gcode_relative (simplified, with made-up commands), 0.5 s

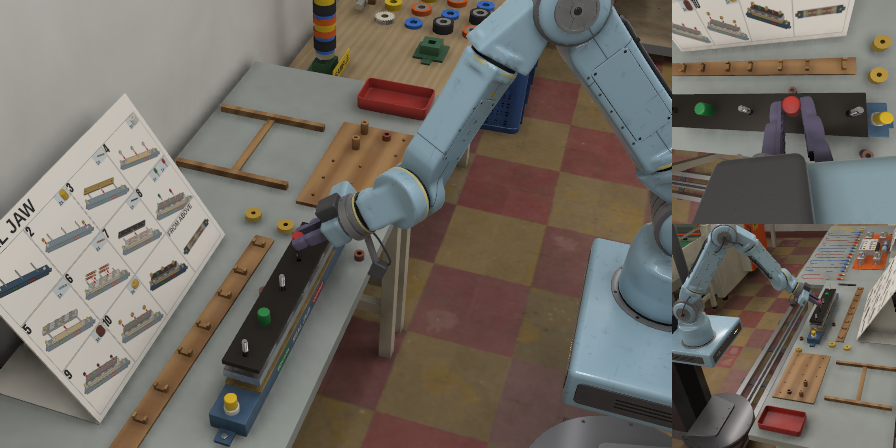R 607 205 134, 80 14 -58, 17 -98 0, 16. Base. Camera 238 1088 1003, 25 -71 -66, -94 -33 0

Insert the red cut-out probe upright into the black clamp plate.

G91 G1 X0.1 Y-0.4 Z-7.3 A0.5 B0.2 C0.0 S8.3
